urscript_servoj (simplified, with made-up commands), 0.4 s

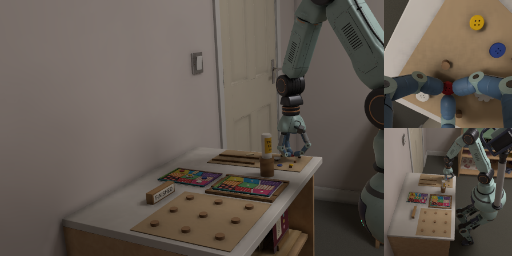R joints 34 15 131 13 26 -44, 268 -200 820, 0 0 -100, 100 -3 0, 13, tips 0 -15 132, 12 8 131, -12 7 131. Torso joints 194. Base. Camera 50 1199 1253, 38 -90 -22, -93 -37 -7
servoj([0.5957, 0.2546, 2.2901, 0.2337, 0.4592, -0.7667])
rq_move(232)
set_thumb([0.000, -0.015, 0.132])
set_index([0.012, 0.008, 0.131])
set_middle([-0.012, 0.007, 0.131])
set_torso([0.194])
set_base([0.000, 0.000, 0.0000])

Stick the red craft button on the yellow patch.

servoj([0.4532, 0.2354, 2.1052, 0.1332, 0.6399, -0.6160])
rq_move(238)
set_thumb([0.000, -0.014, 0.131])
set_index([0.011, 0.007, 0.131])
set_middle([-0.011, 0.007, 0.131])
